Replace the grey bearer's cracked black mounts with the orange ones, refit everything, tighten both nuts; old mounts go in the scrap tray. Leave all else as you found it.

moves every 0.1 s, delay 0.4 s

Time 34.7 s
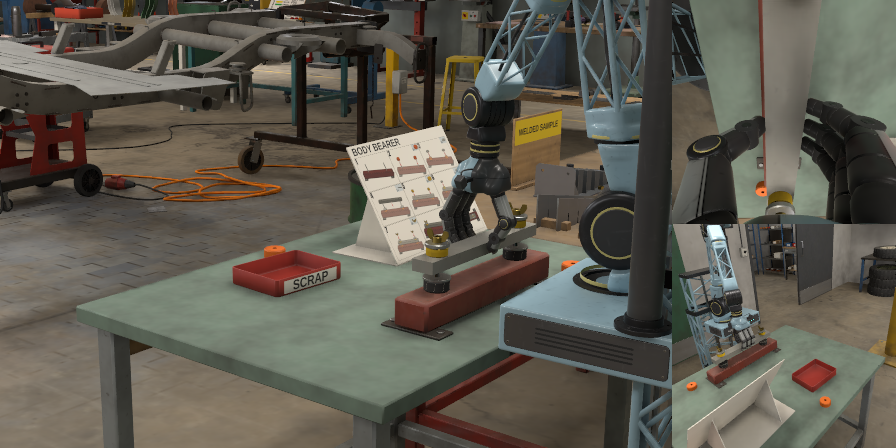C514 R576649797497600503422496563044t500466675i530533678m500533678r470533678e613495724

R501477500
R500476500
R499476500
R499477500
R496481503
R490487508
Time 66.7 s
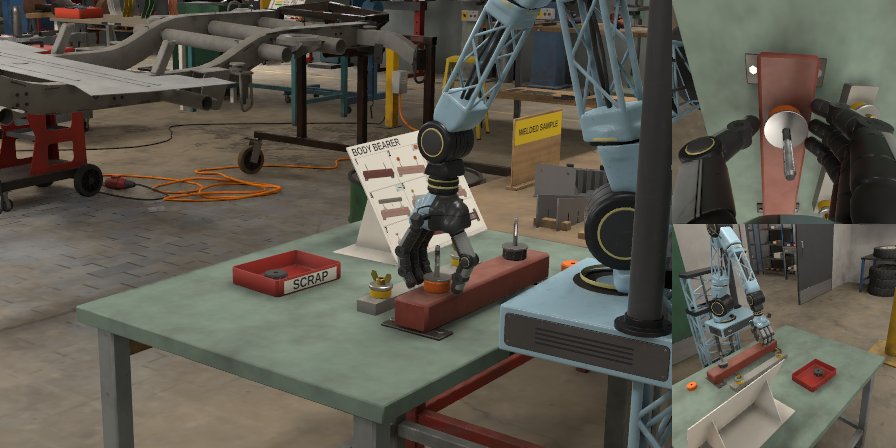C514 R553661767497600503422496563066t500455676i530543678m500544678r470543678e603497721

R518491524
R528496534
R533499539
R534499541
R534499542
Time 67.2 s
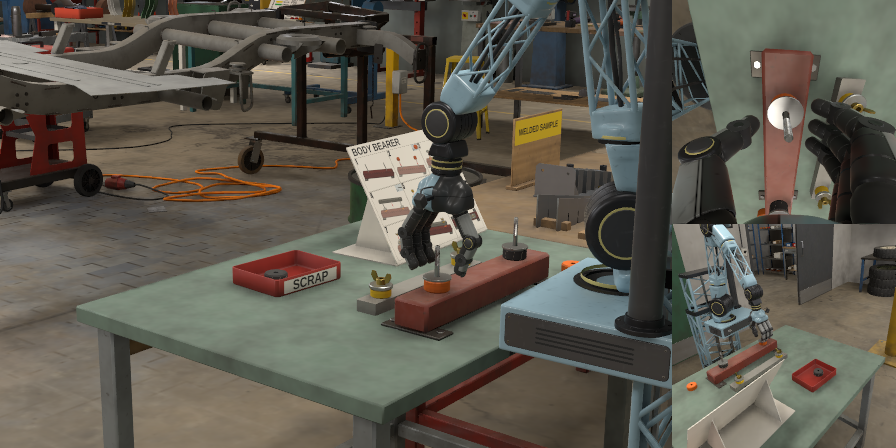C514 R555651769497600503422496563066t500454676i530544678m500544678r470544678e615495718

R534500543
R534500542
R534499542e484504515
R535499542e483505517
R534500542501500500500e484506520
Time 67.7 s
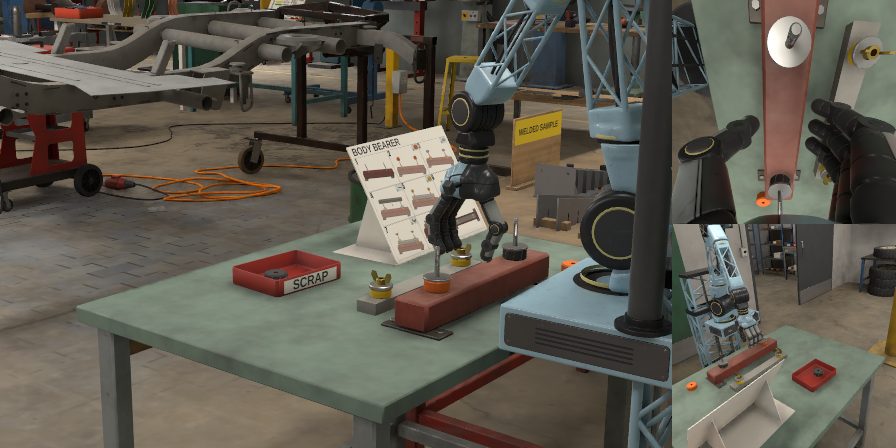C514 R571650789497600502422496563067t500454676i530544678m500544678r470544678e615495722

R534500541
R532500539
R524505530
R516511520
R508518509
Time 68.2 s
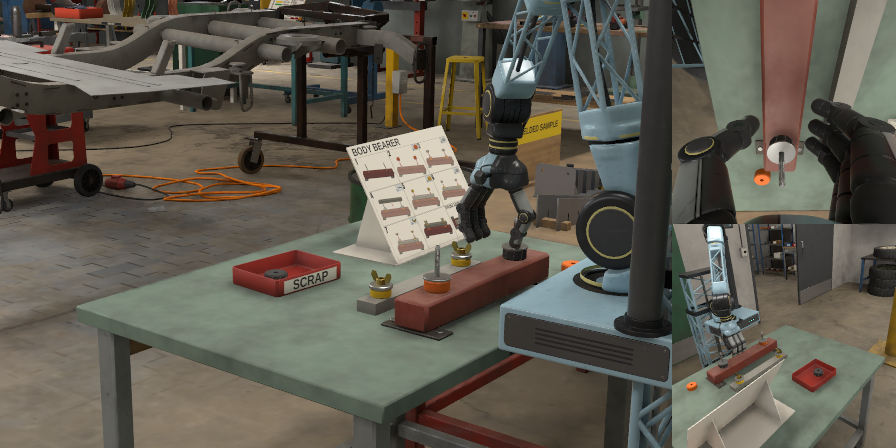C514 R589649812497600502422496563067t500454676i530544678m500544678r470544678e607497731

R503522503
R500521500
R500515499
R500508499
hold
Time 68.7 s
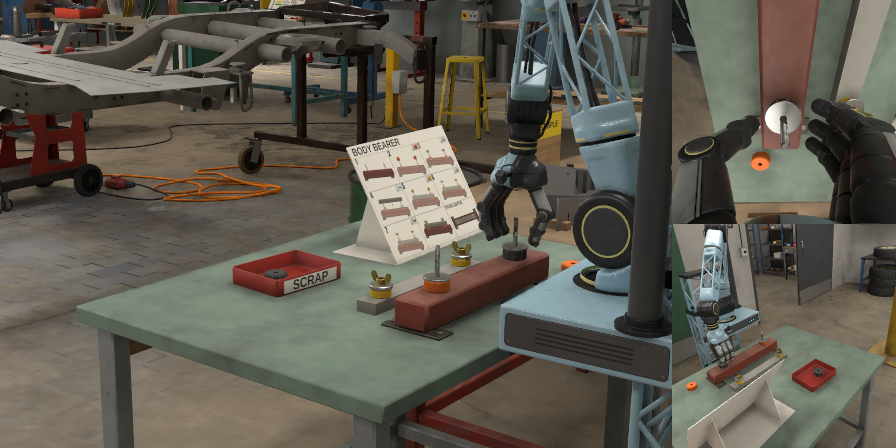C514 R600654826497600502422496563067t500454676i530544678m500544678r470544678e600502744

hold
R500500500t500502500i500499500m500498500r500499500
Rt500505500i500495500m500495500r500495500
Rt500509500i500492500m500492500r500492500
Rt500511500i500489500m500489500r500489500
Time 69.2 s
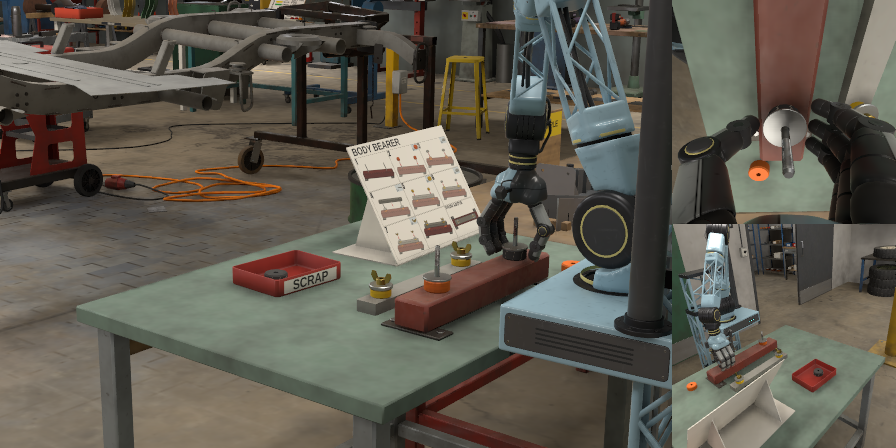C514 R600660826497600503422496563067t500454676i530544678m500544678r470544678e597504749

Rt500512500i500488500m500488500r500488500
Rt500512500i500488500m500488500r500488500
Rt500502499i500501500m500499499r500501500
R499501500t500504498i500503499m500497498r500503499
Rt500506497i500503499m500495498r500503499
hold
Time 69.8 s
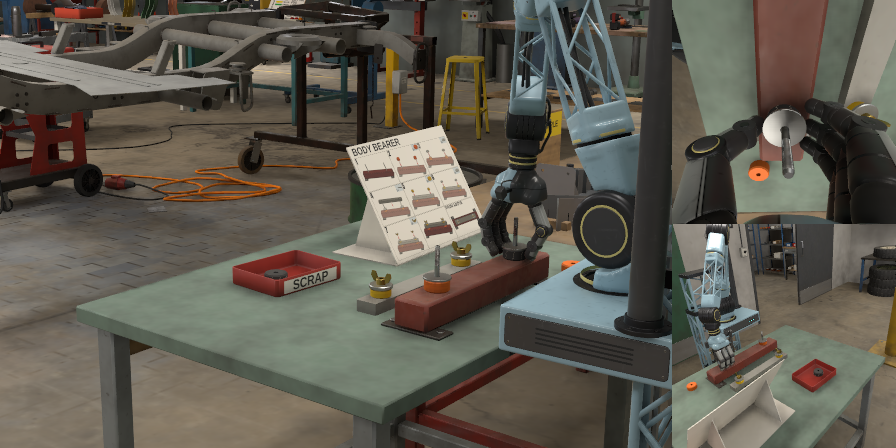C514 R600661826497600503422496563049t500463676i530533678m500535679r470533678e597504749

Rt500508498i500498500m500493499r500498500
Ri500498500m500492499r500498500
hold
R500498500
R500488500
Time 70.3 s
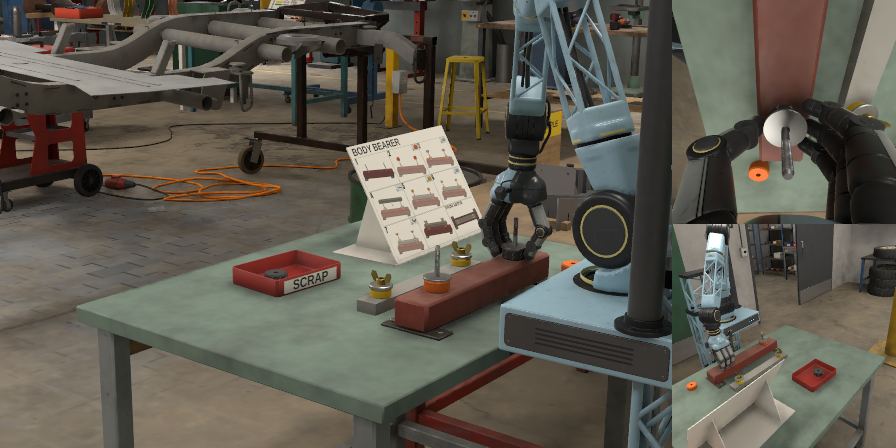C514 R600661826497600503422496563048t500465676i530531677m500536678r470531677e597504749

R500475500
R500463500
R500458500
R500457501
R499459501
R493469501
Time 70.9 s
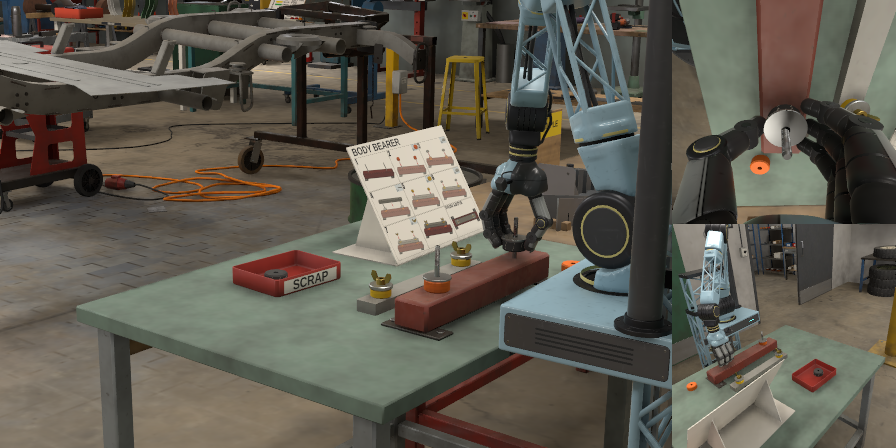C514 R600654825497600503422496563047t500465676i530530677m500536679r470530677e600502745

R485482502
R471496505499501500500
R458506506e473506510
R449511507500501500500
R447511506
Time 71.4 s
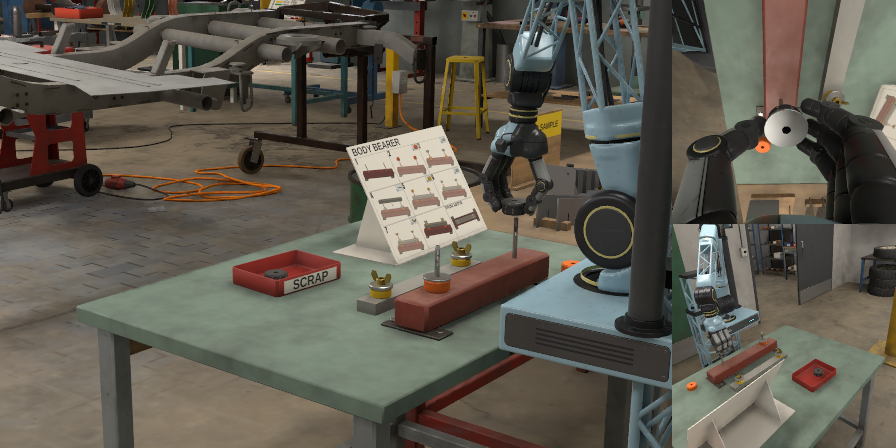C514 R598635826497600503422495563047t500466676i530530677m500536679r470530677e611497732

R447511507500501500500
R447511507500502500500i500499500m500490498r500499500
R446512507
R447511507501501501500
R447511507
